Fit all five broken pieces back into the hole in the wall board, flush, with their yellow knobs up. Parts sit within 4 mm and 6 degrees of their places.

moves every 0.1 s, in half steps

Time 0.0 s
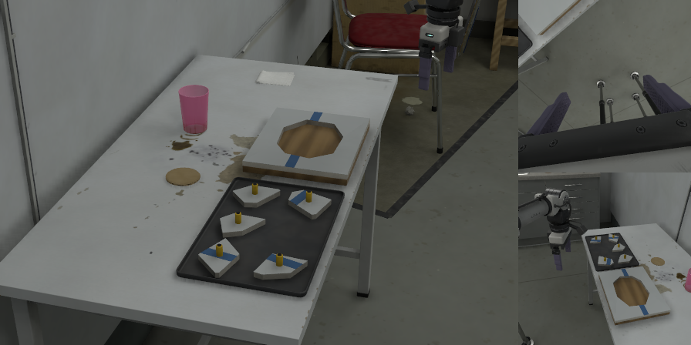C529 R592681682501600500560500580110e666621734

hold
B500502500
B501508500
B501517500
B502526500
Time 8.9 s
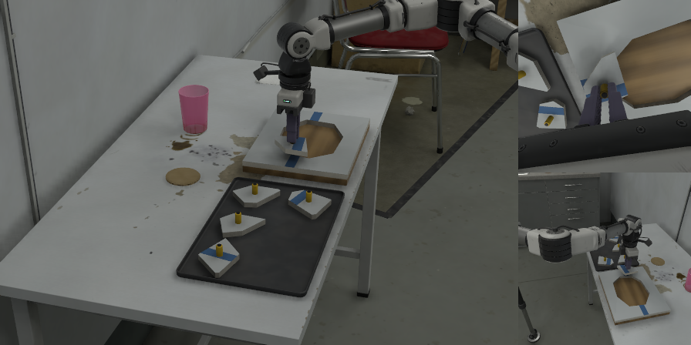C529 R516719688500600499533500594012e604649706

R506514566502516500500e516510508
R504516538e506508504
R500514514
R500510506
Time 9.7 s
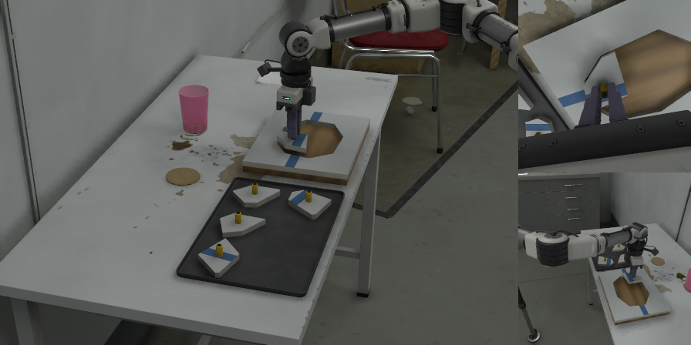C529 R517722697500600500540500592012e606651707

hold
R500502500
R502506500498500500500
R504510500
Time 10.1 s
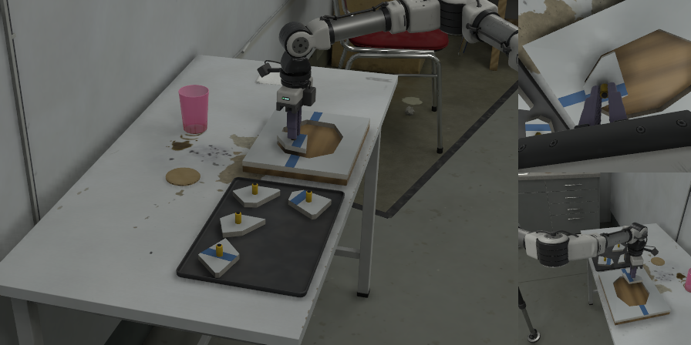C529 R517723697500600500540500592012e606651707

R504510500
R502510500
R500508500
R500508500
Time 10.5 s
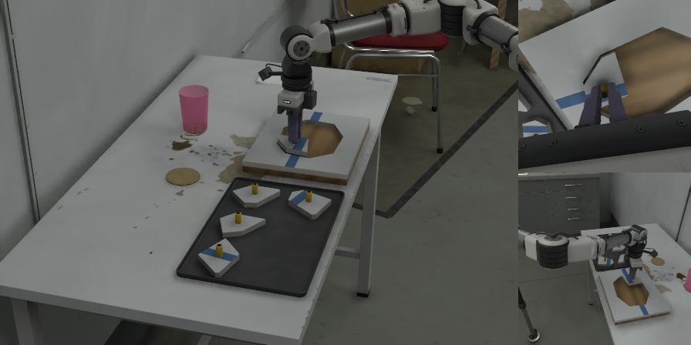C529 R518725697500600499540500592012e606652707

R498510498
R498510498
R498510498
R498510500
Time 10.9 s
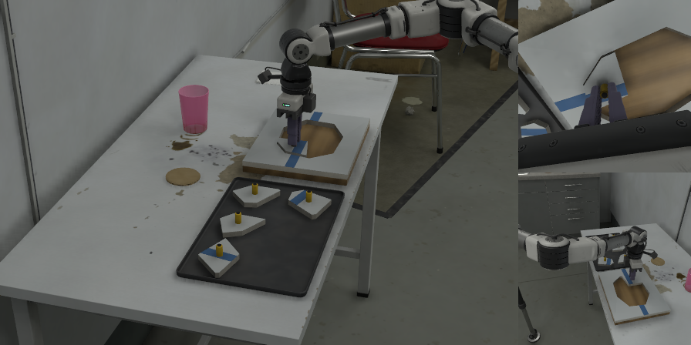C529 R518727697500600500540500592012e606654707

R498508498
R498506498500500500520
hold
hold
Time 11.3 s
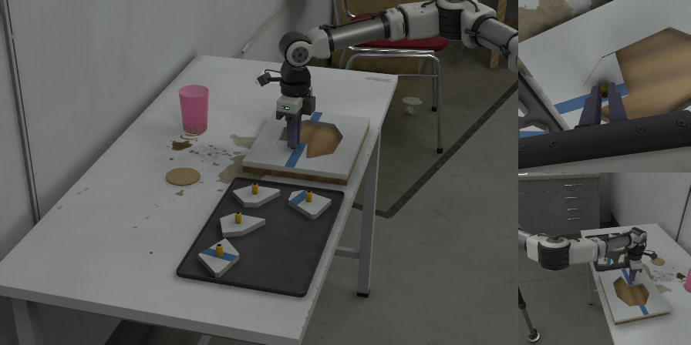C529 R517728697500600500540500592012e605654707

hold
hold
hold
hold
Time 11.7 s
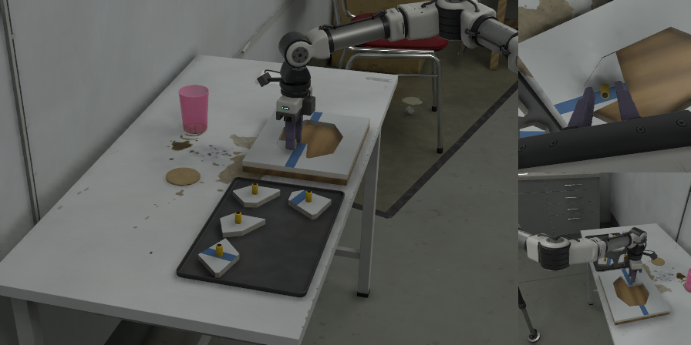C529 R517728697500600500540500592032e605654707

hold
R500486500
R498472500500498500500
R494460490500490500500
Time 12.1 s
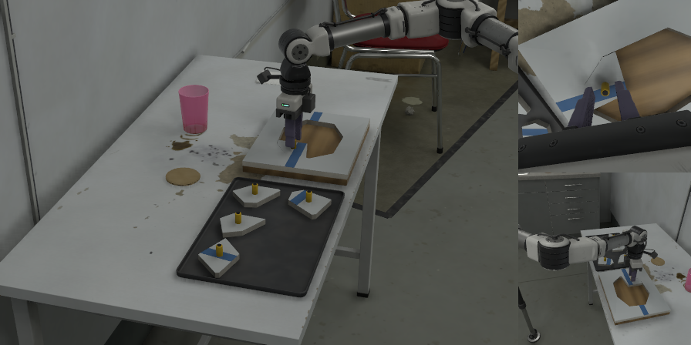C529 R517725697500600499539500592032e605653707

R488462476500478500500e486474492
R478470456500458500500
R470482442500438500500
R466494432500426500500
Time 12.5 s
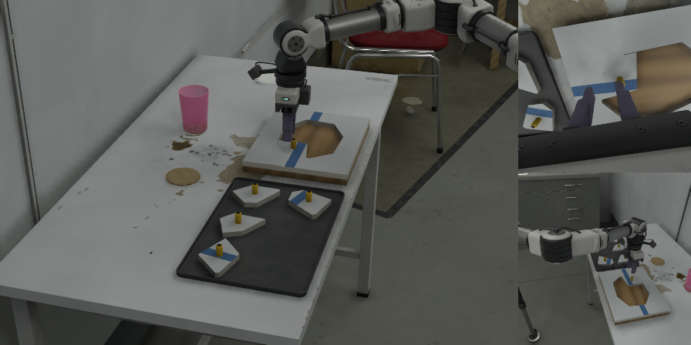C529 R513719689500600499514501599032e601650705

R466498430500424500500e454506476
R466500430500424500500e456500474
R466500432502424500500e456500472
R466500432502424500500e454506470
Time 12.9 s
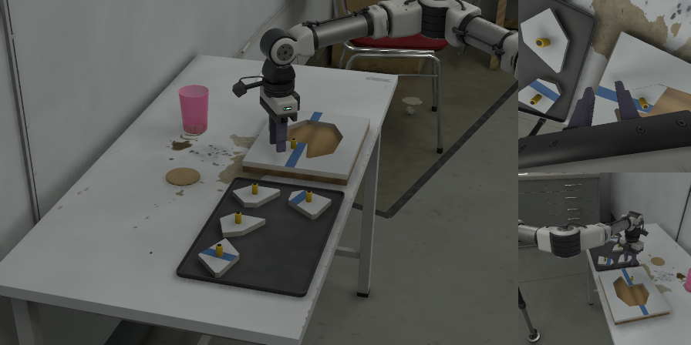C529 R507719675501600500462501592032e592651700

R466500430500424500500e454506468
R466500430500424500500e454508466
R466502432500424500500e456504464
R466504434500428500500
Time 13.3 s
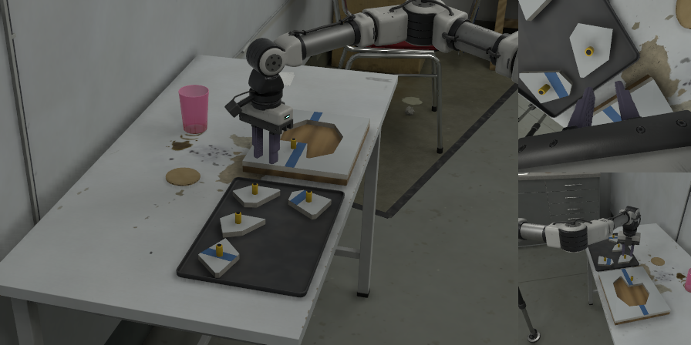C529 R500719661501600500420501561032e583652693

R468506438500434502500
R476510452500454502500
R484514470500476500500
R494510488500492500500
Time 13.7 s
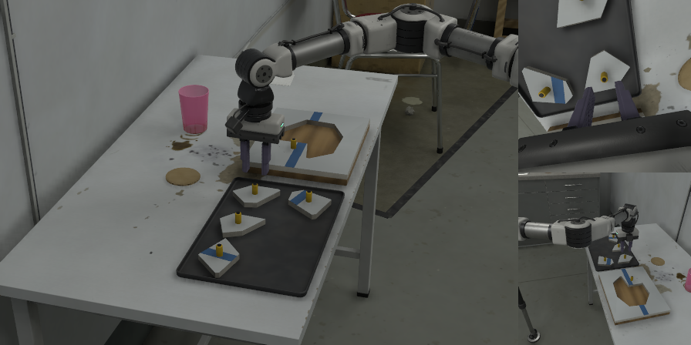C529 R495721652501600500405501531032e577655687

R498504496
hold
R500500500
hold
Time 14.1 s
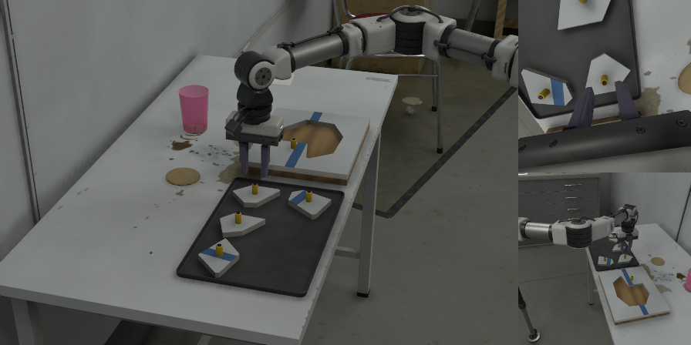C529 R494722651500600500405500530032e577655686

R500508500
R500518500
R500534500
R500544500e496516498
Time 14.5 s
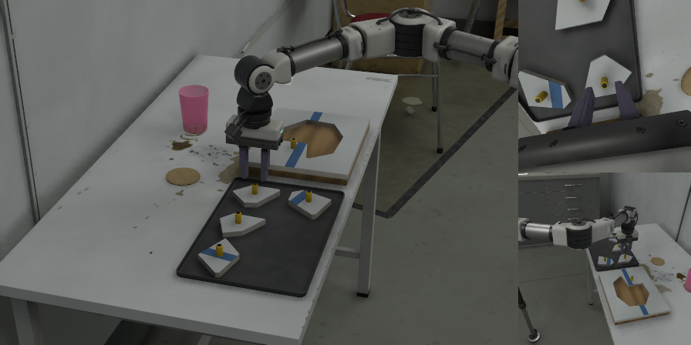C529 R494725651501600500405501530032e576657686

R500542500
R500528500
R502516500
hold
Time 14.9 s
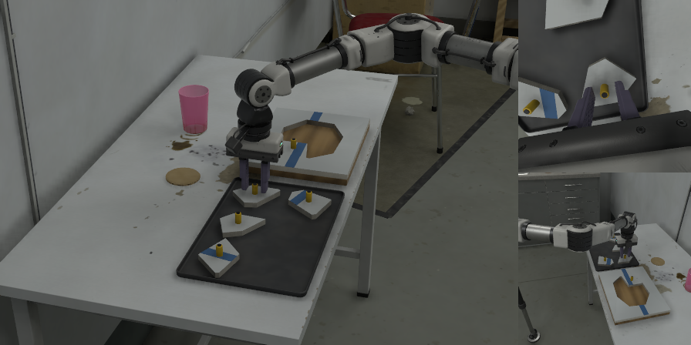C529 R495731651501600500405501530032e576659686

R500502500
hold
R500500500500500500468
R500500500
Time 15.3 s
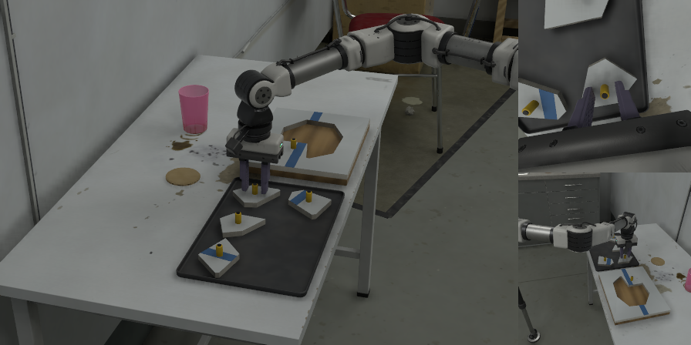C529 R495732651500600500405501530032e576660686

hold
hold
hold
hold
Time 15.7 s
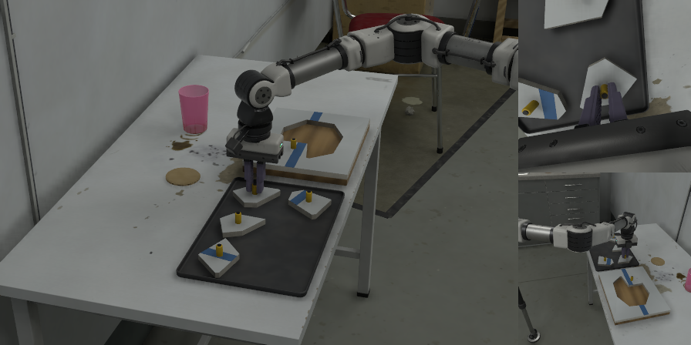C529 R495732651501600500405501530012e576660686

hold
hold
R500484500
R500466502500504500500
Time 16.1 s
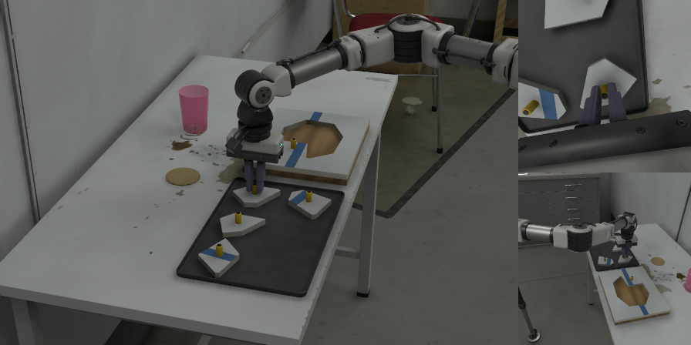C529 R495731651501600500405501530012e576659686

R506444508500524500500
R514436516500548498500e512462512
R524440528500568498500e528460524
R534456540500576498500e538466532
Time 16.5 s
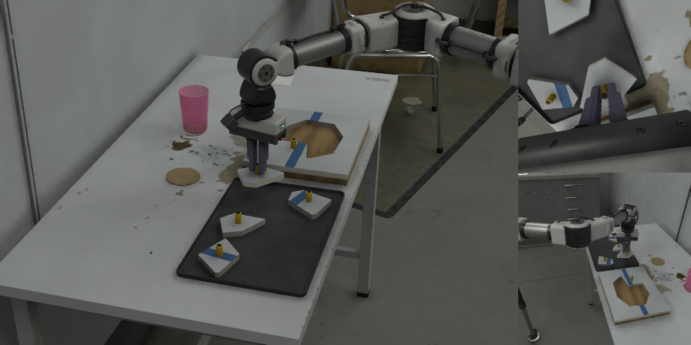C529 R497719654501600500417501555012e579653689

R542476550498580500500e546480540
R546488554498580500500e548486540
R548496556500580498500e554492540
R548498556500580498500e552490536
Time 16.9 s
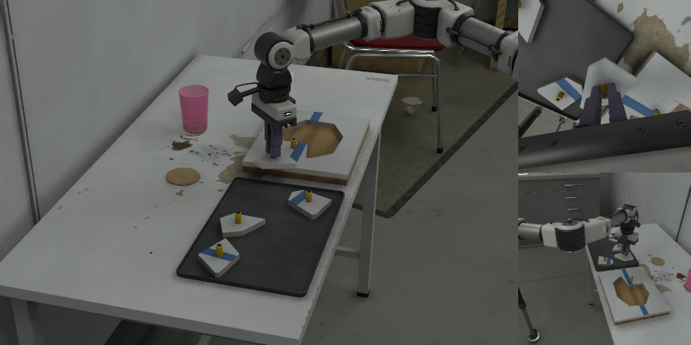C529 R505716663501600499452501588012e589649697

R546500556500580498500e554490534
R546500556500580500500e554490532
R546500556500580500500e556488530
R548500556500580500500e552486526
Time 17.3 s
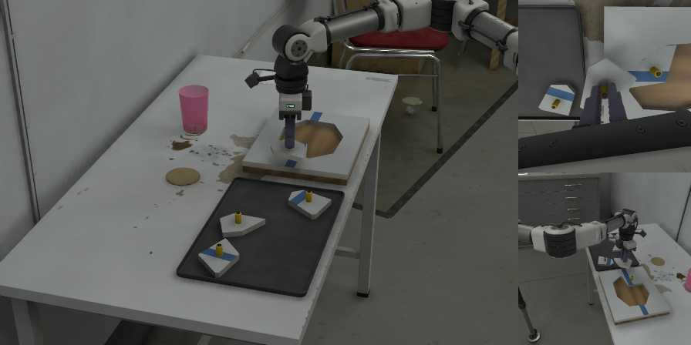C529 R515716676501600500512500599012e600647704

R548500556500580498500
R548500556500580498500
R546502556500580498500e554490520
R546504556502580500500e554490518
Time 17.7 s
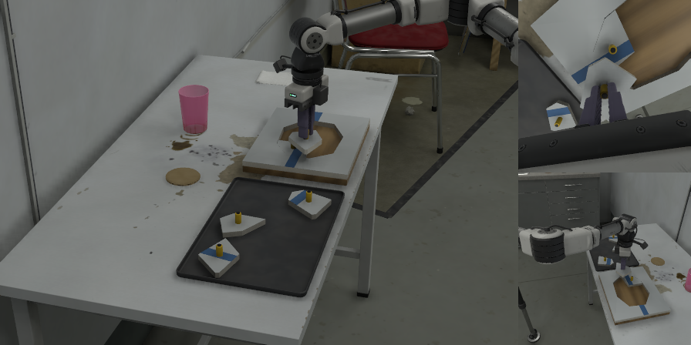C529 R524716687501600499563500578012e611645708

R544512554502576500500e552494516
R542520548502570500500e546500514
R528526534500548500500e526504508
R516528518500524500500
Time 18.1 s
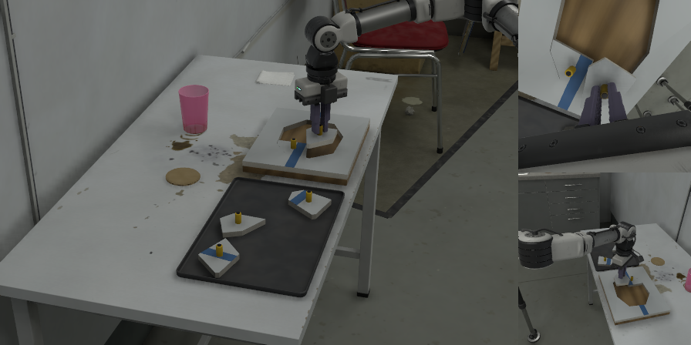C529 R532719696501600500591499541012e619645711

R504522506
R500512502
R500504500
hold
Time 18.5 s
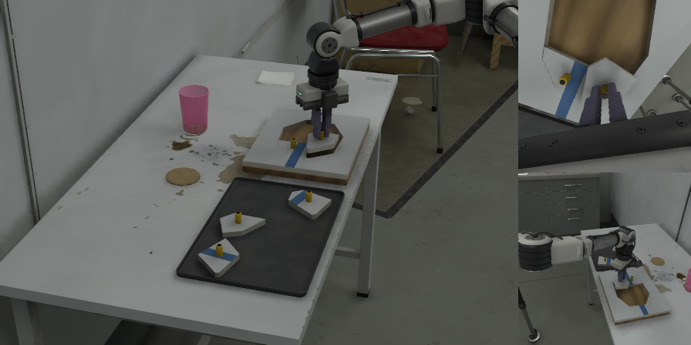C529 R533723697501600500592499539012e620647711

hold
hold
R500502500
R500506500
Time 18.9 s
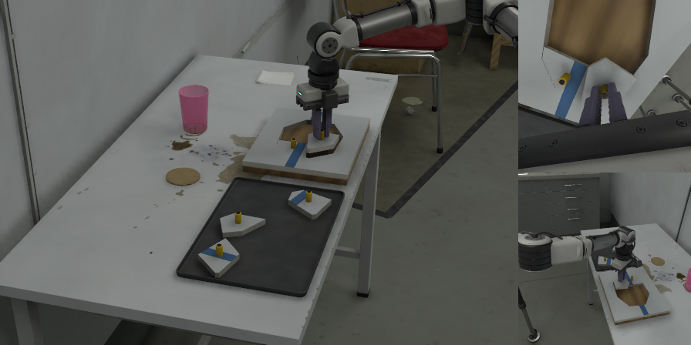C529 R533723697501600500592499539012e620647711

R500510500
R500510500
R500508500
R500508500
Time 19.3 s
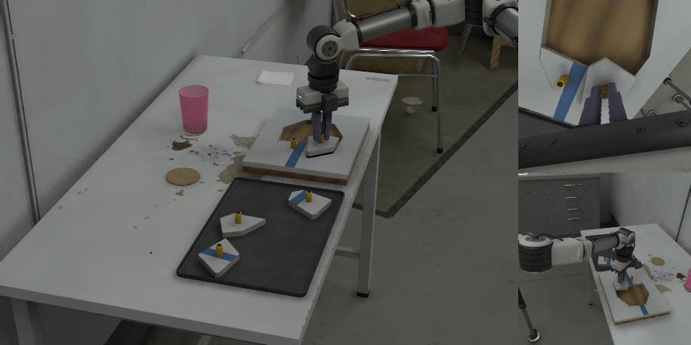C529 R533724697501600500592499539012e619648711

R500508498
R498510496
R498510494
R498510494500502500500
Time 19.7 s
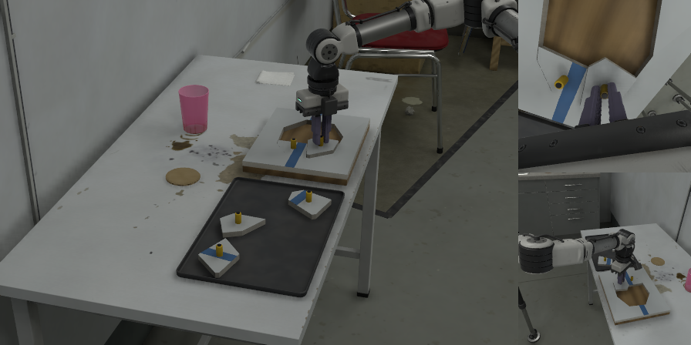C529 R533727696501600500592499539012e619649711

R500510494
R500508496
R500504498500500500521
R500502498
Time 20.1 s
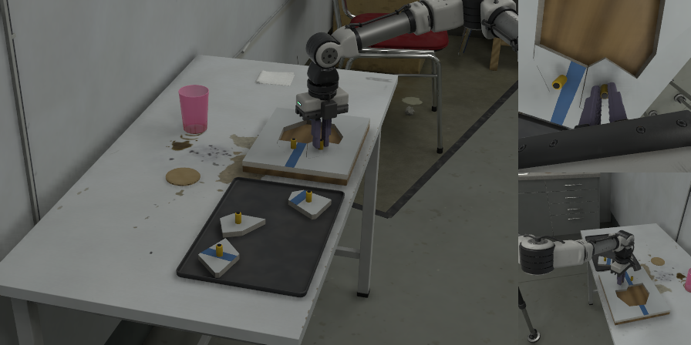C529 R533728696501600500593499538012e619650711

hold
hold
hold
hold
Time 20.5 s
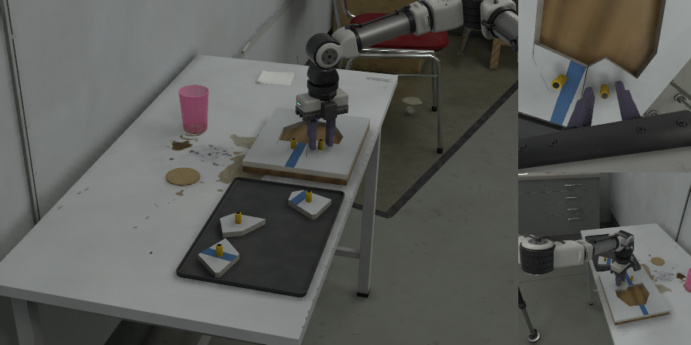C529 R533728695501600500593499538033e619650711

hold
hold
R500484502
R500470498500498500500e502476498
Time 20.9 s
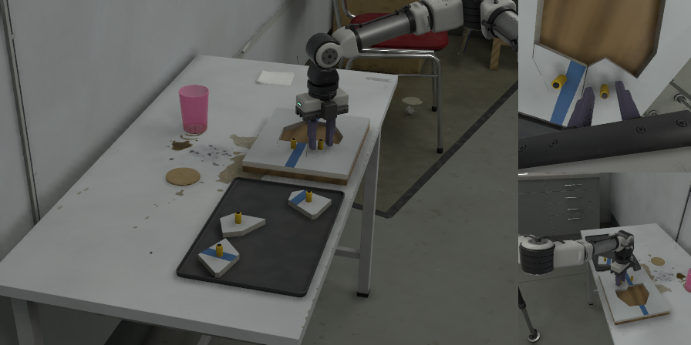C529 R533728695501600500593499538033e619649711

R496458486500490500500
R494460470500476500500
R490470450500454500500
R488484432500434500500
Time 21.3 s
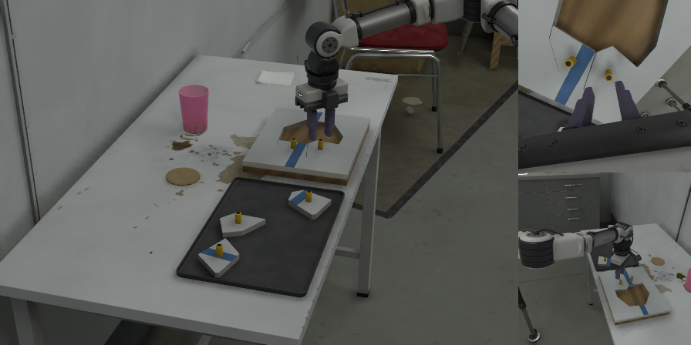C529 R532720690501600500585499552033e618645711

R484494422500424498500e468498490
R484498420500422498500e464498488
R484498420500422500500e460502486
R486500420498422500500e460510486
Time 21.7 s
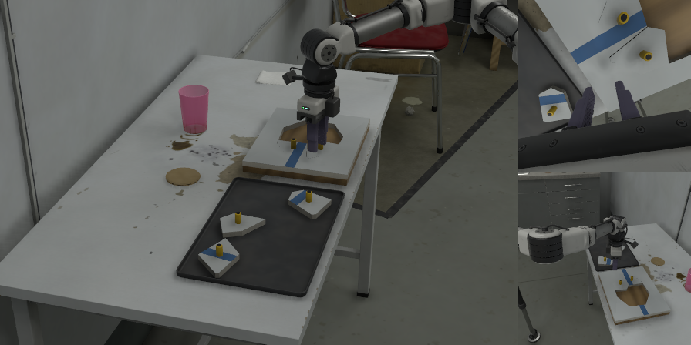C529 R529719674501600501547499588033e610645708

R486500422498424500500e458510484
R486502422500424500500e454506480
R484500420500422500500e452508478
R484502420500422500500e452506476
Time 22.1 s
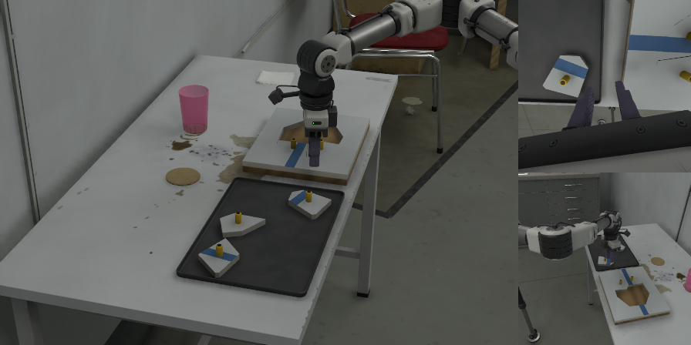C529 R526719661501600501502499600033e601647704

R486504422498426500500e454508476
R486506428498432500500e454510474
R490510446498452500500
R492514466500474500500
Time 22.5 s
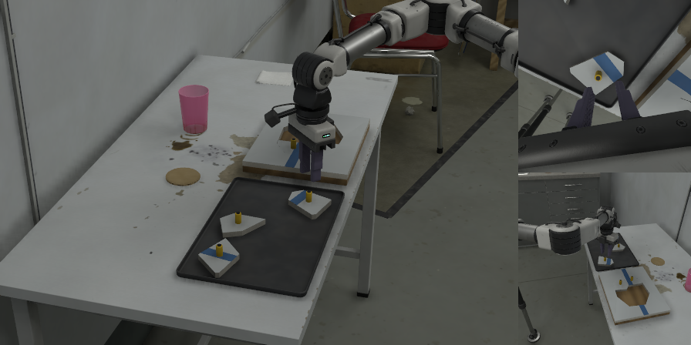C529 R523720646501600500454501589033e593649700

R498510484
hold
hold
hold
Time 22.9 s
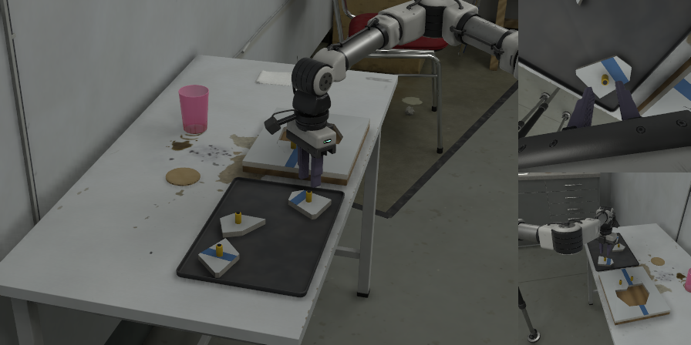C529 R523721643501600500448500585033e591650699

hold
hold
R498512500
R498526500
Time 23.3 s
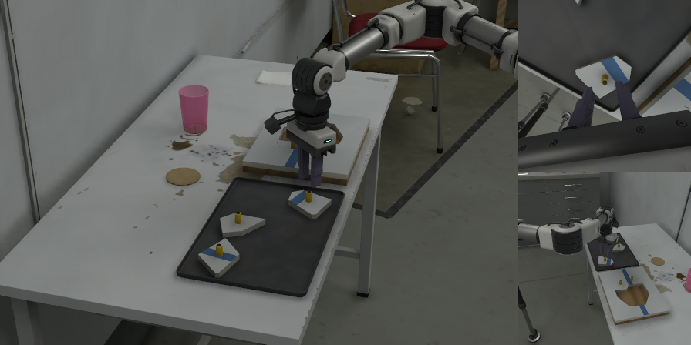C529 R523722643501600500448500586033e591650699

R500542500
R500544500
R500536500e496514498
R500524500
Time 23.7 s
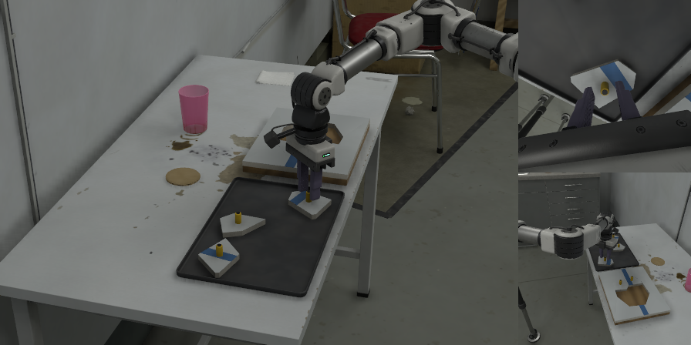C529 R523729643501600500448501586033e591654698

hold
R500504500
hold
R500500500500500500467
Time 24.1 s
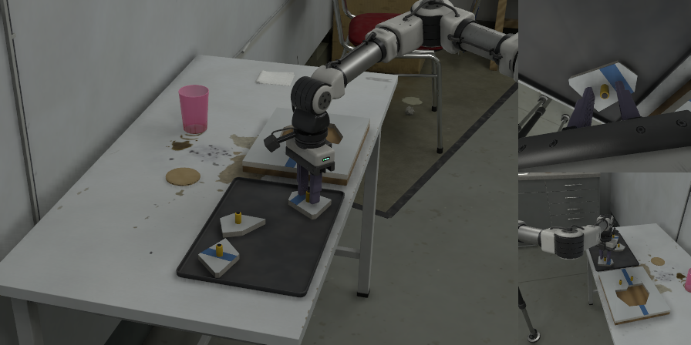C529 R523732643501600500448500586033e590655698

hold
hold
hold
hold
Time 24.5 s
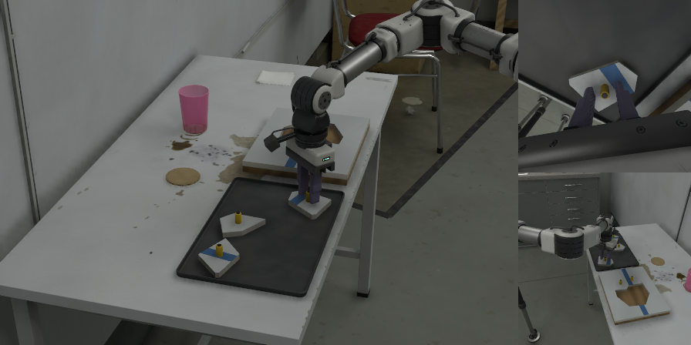C529 R523731643501600500448500586023e590655698

hold
hold
hold
hold
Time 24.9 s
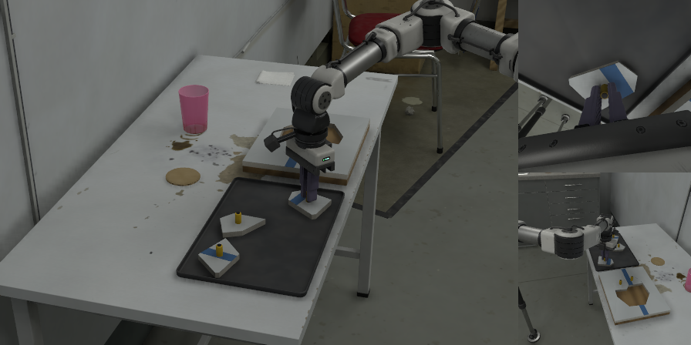C529 R523731643501600500448500586012e590655698

hold
R500484500
R500466502500504500500
R500444512500526500500
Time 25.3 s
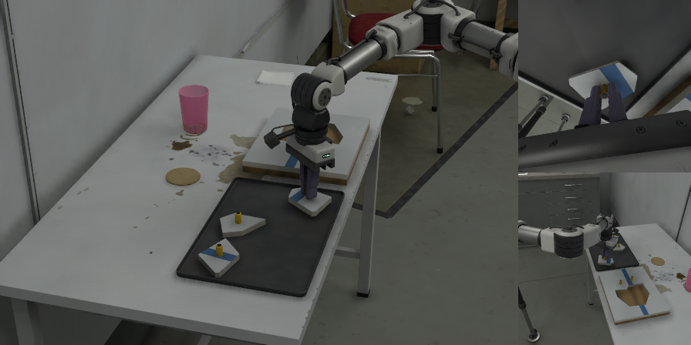C529 R523728643501600500449500586012e591653699

R500434524500550500500e520462510
R498440542500568500500e528460514
R498456556500576500500e532468516
R498476568498582500500e534484518
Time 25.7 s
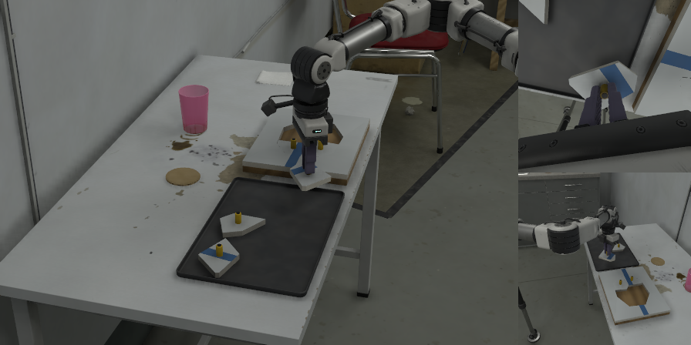C529 R522717650501600500488500599012e595647701

R498490574498582500500e534490518
R496498576500582500500e532492516
R496498576500582498500e526492512
R498500574500582498500e526496512
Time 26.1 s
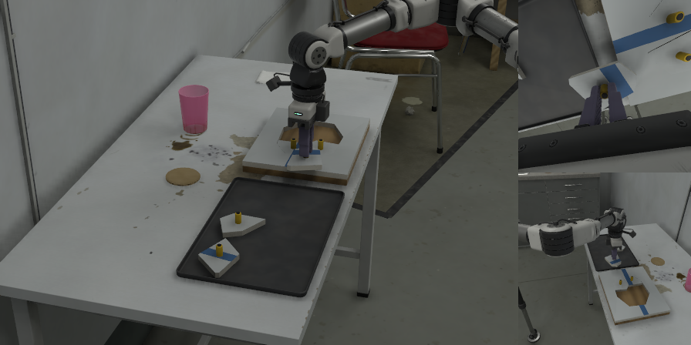C529 R522716665501600499544500590012e602645704

R498500576500582500500e526496512
R498500576500582500500e524494510
R498500576500582500500e520494508
R498500576502582500500e516494506
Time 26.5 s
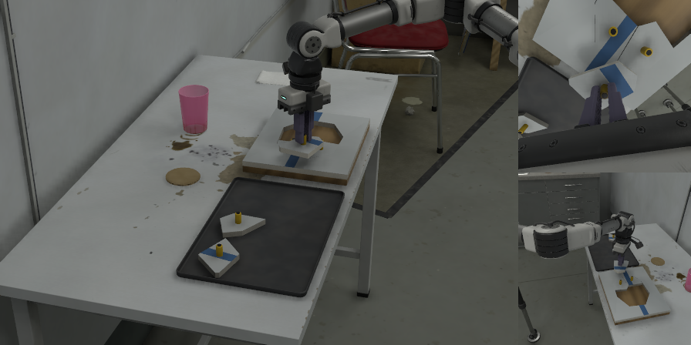C529 R522716678501600499582500558012e606644706

R496500576502582500500e516496506
R496498576500582500500e510498504
R498500576500582500500e510500504
R498500576502582500500e506498502
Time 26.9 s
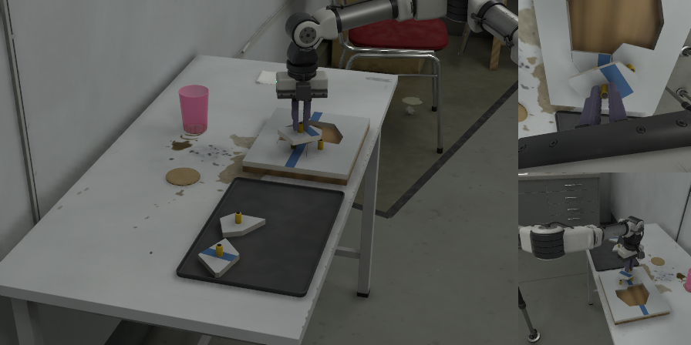C529 R521716693501600499600499504012e609644707

R498502576502582500500e504500502
R498510574500578500500e498502500
R498522568500570500500
R498528548502548500500
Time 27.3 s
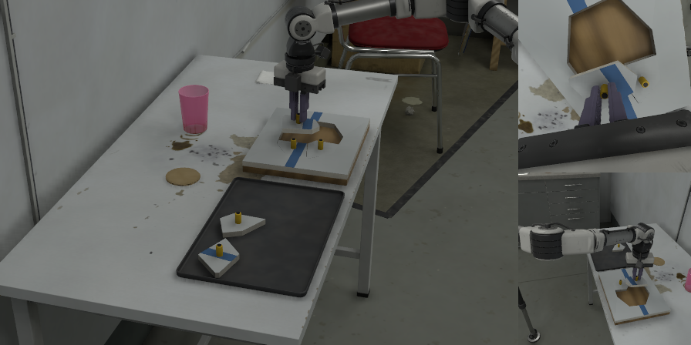C529 R521718710501600499584499446012e609644707

R498528524502524500500
R500522508
R500514502
hold
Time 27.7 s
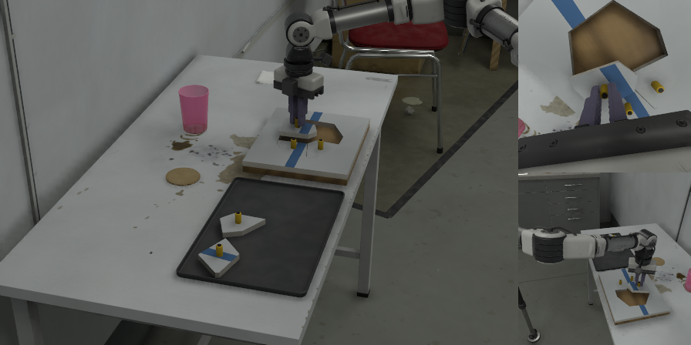C529 R520723713501600500578499438012e608647708

hold
hold
R500500500
R500504500
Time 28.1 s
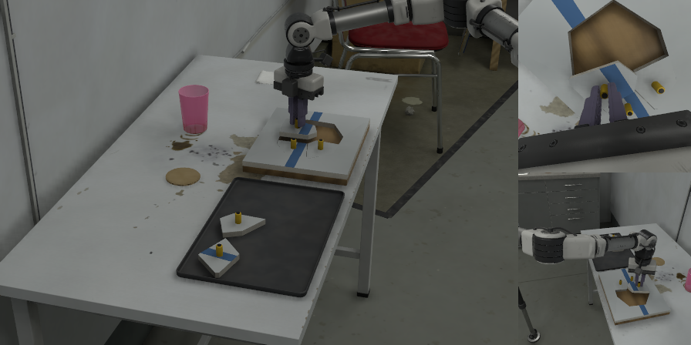C529 R520723713501600500578499438012e608647708

R500508500498502500500
R500510498
R500508500
R500508500
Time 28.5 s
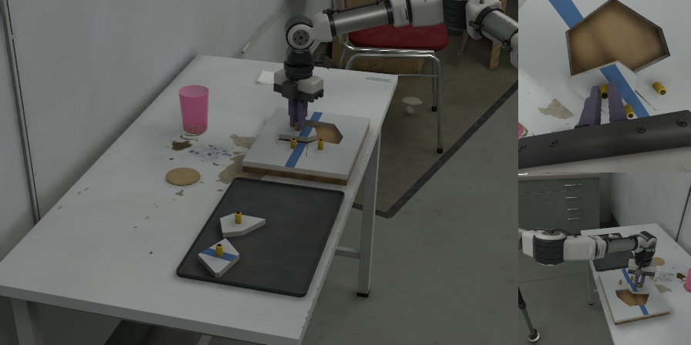C529 R520724713501600499578499437012e608648708

R500510500
R498510498
R498510498
R496510498
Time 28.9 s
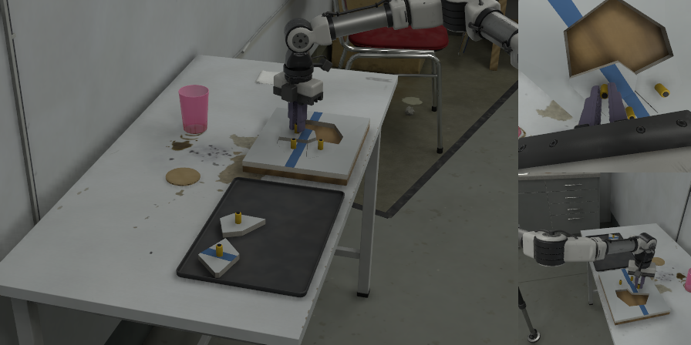C529 R520726713501600499578499437012e608649708

R498510498
R498508498
R500504500500500500520
R500502500
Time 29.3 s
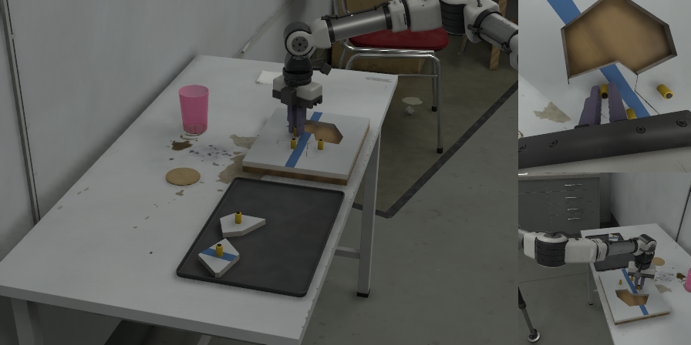C529 R520728712501600499578499437012e607650708

hold
hold
hold
hold
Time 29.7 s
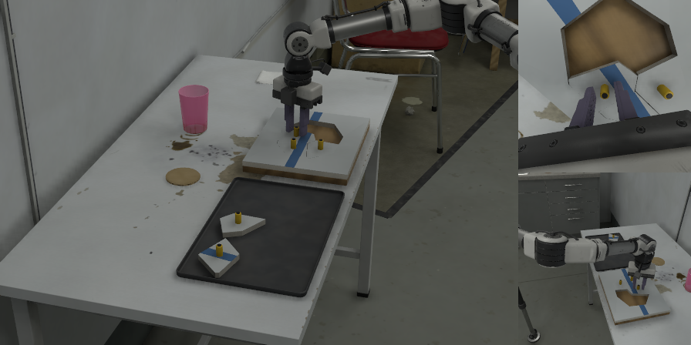C529 R520728712501600499578499437032e607651708

hold
hold
hold
hold
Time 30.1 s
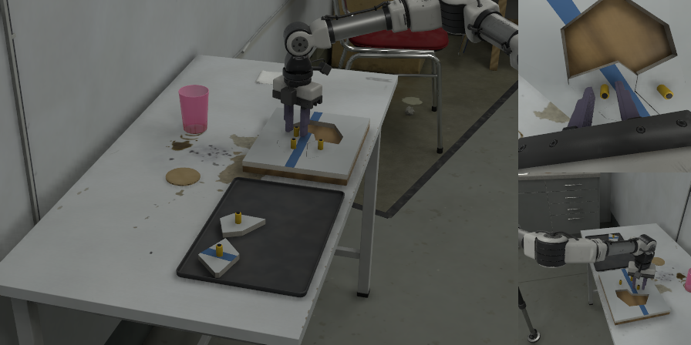C529 R520728712501600499578499437032e607651708

R500484500
R498468498e502478498
R494458484502498500500e498472496
R486460464500496500500e490472492
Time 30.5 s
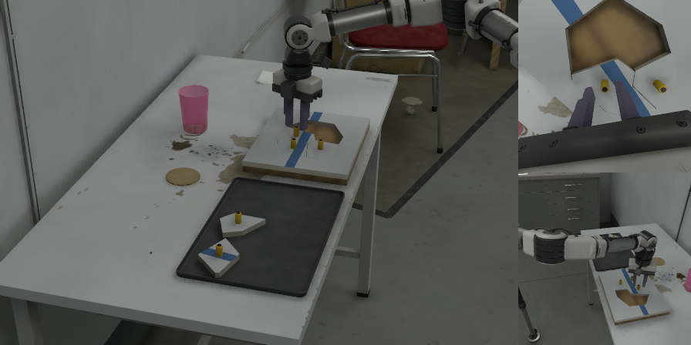C529 R519723712501600499578499437032e607647707

R474472434500490500500e478484488
R466484410500484500500e464488482
R463496394500480500500e456494478
R461498392500478500500e452496474
